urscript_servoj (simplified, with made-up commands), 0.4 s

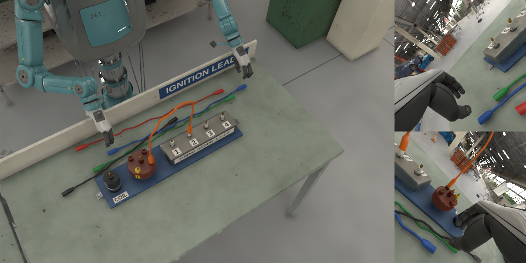R joints 22 26 -29 107 4 -77 36, 508 -224 132, 10 -8 -99, 99 -6 11, 30, tips 15 24 125, 21 69 126, 4 69 125. L joints 24 59 -32 94 35 -48 30, 514 432 128, 10 10 -99, -99 -4 -10, 29, tips 15 -25 124, 21 -69 125, 4 -69 125. Torso joints 420. Base. Camera 1338 -361 1390, -45 30 -84, 54 84 2
right: servoj([0.3888, 0.4547, -0.5081, 1.8679, 0.0758, -1.3432, 0.6234])
right: rq_move(175)
right: set_thumb([0.015, 0.024, 0.125])
right: set_index([0.021, 0.069, 0.126])
right: set_middle([0.004, 0.069, 0.125])
left: servoj([0.4115, 1.0278, -0.5506, 1.6365, 0.6177, -0.8386, 0.5311])
left: rq_move(177)
left: set_thumb([0.015, -0.025, 0.124])
left: set_index([0.021, -0.069, 0.125])
left: set_middle([0.004, -0.069, 0.125])
set_torso([0.420])
set_base([0.000, 0.000, 0.0000])

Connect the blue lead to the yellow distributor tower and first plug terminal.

right: servoj([0.3805, 0.4236, -0.6094, 1.7348, -0.0663, -1.3000, 0.6016])
right: rq_move(176)
left: servoj([0.3981, 0.9751, -0.6017, 1.5007, 0.4846, -0.7637, 0.4611])
left: rq_move(176)
left: set_thumb([0.015, -0.024, 0.124])
left: set_index([0.021, -0.068, 0.125])
